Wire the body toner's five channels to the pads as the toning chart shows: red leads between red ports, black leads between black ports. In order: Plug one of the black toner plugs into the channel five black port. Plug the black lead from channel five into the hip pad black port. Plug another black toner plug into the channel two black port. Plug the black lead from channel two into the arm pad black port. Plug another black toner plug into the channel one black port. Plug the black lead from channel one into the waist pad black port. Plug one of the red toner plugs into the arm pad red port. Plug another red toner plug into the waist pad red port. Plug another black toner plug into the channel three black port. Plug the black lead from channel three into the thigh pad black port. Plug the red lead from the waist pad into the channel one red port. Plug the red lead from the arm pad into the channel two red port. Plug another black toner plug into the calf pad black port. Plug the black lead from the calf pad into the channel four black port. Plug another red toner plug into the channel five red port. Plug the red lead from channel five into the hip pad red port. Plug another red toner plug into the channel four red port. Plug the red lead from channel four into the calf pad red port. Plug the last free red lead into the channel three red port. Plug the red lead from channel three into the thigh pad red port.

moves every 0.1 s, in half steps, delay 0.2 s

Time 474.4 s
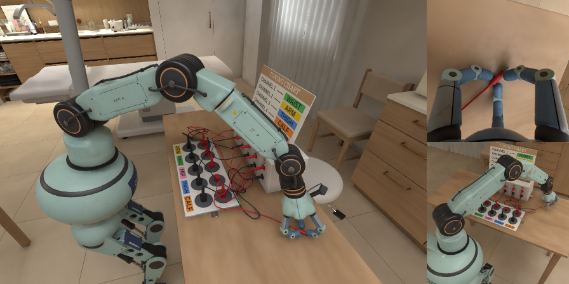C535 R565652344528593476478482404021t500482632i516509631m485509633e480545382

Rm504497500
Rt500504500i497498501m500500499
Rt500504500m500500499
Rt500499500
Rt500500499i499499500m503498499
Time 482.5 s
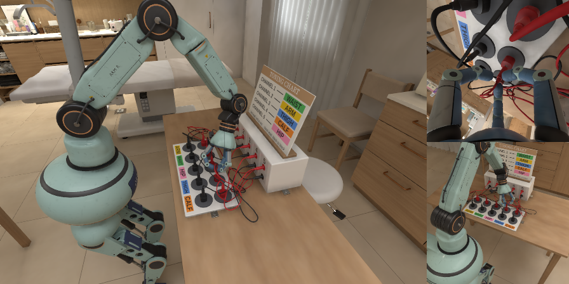C535 R501637399474586456596525493018t500483632i515509632m485509633e463516417

Rt500505500i496497500m504497500
Rt500504500i496497500m504497500
Rt500504500i501500500m505497500
Rt500504500i501501499m501500499
Rt500507495i489494492m510494492
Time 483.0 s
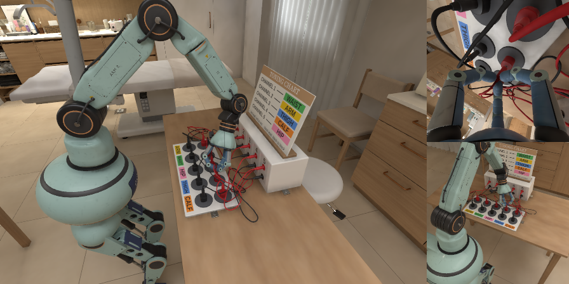C535 R501637399474586456596526493007t500489633i511506633m490506633e463516417

Rt500513490i481489485m518489483
R500502500t500513489i480489484m519488482
R500506500t500512490i482490486m519489483
R500510500t500513490i482490486m520489482
R500516500t500513490m520489482
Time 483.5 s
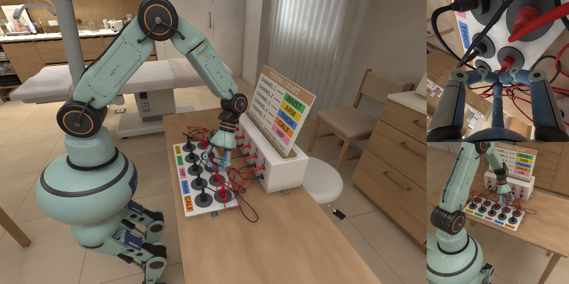C535 R501637399474586456596525493004t500491632i508505630m490505633e463516417

R500522500t500514489i485491488m521488480
R500524500
R500522500t500515488i484490487m522488479
hold
R498522498t500516488i483490486m523488478
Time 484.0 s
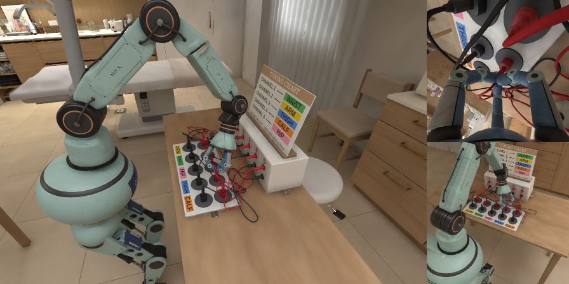C535 R501639399474586456596525493002t500490631i505503628m490505633e464517418

hold
R498520496t500517487i482490485m524487477
R498510496t500518487m525487476
R498498498
Rt500512491i488493491m519491483
R498504498t500500497i501500500m505498493
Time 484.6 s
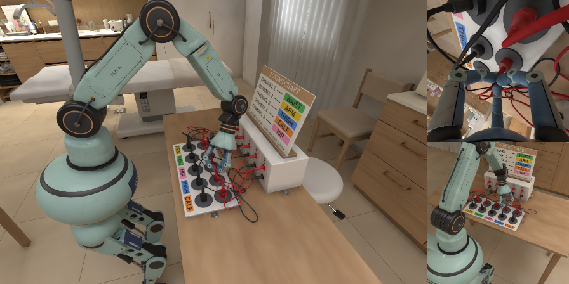C535 R501638399474586456596526493001t500491632i505503628m490505634e464517418

Rt500492500i510505504m495503498
R500504500t500490501i512506505m493505499
R504496506t500491502i513507506m492505501
R507488514t500497501i508504504m496503501
R509484514i502501501m499500501
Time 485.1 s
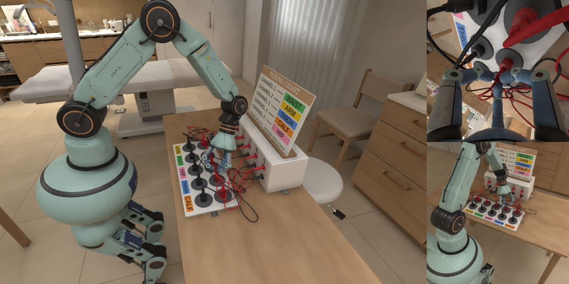C535 R501638400474586456596526493020t500481632i515509632m485509632e464517418

R508488510i499499500
Ri498499499
Rm501500500
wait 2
R506490510
R511474518
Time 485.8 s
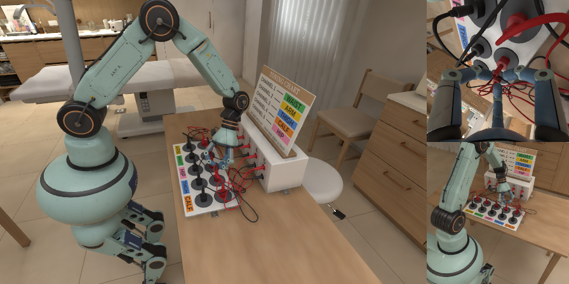C535 R503636402474586456596526493021t500481633i516509633m484509633e463516419

R508438510506502494500
R502404496512506488500t500494500i505503500m495503500
R499390478519508487500t500485502i515509505m484509505
R499392468522510489500t500481510i522513514m478513514
R500396454522514491500t500481513
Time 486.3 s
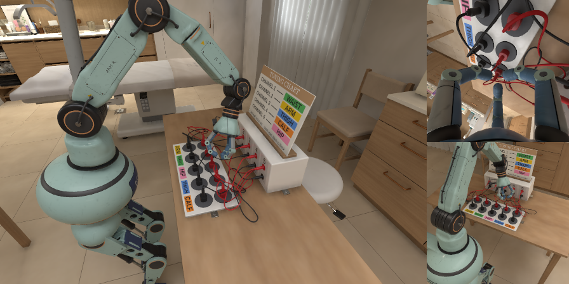C535 R504617403479591465598519491034t500475633i521512634m479512634e451505414

R496404446520516491500
R492422446516514491500
R492442454510512490500
R495464470506508494500
R499482486t500499500
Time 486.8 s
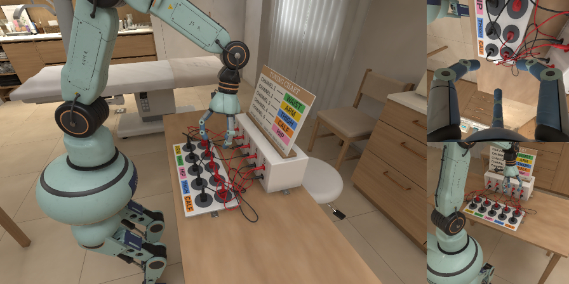C535 R503594391485597483598512483073t500456647i539523646m461523647e434494406

R500494494
R500500498500500500500
R500500500
hold
hold
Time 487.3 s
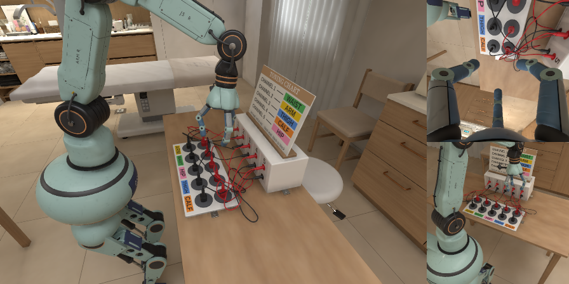C535 R502591388486598485598511481074t500455647i539523646m461523647e432493405

hold
hold
hold
hold
hold
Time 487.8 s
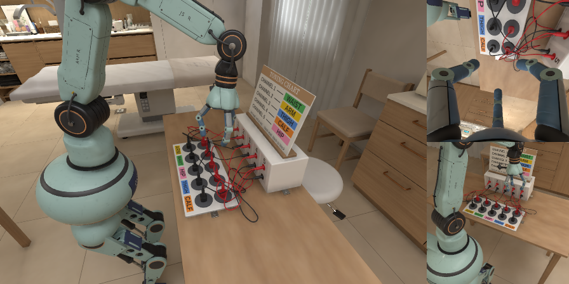C535 R502591388486598485598511481074t500455647i539523646m461523647e432493405

hold
hold
hold
hold
hold
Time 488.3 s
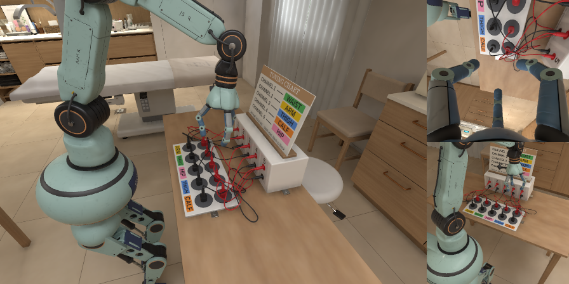C535 R502591388486598485598511481074t500455647i539523646m461523647e432493405

done
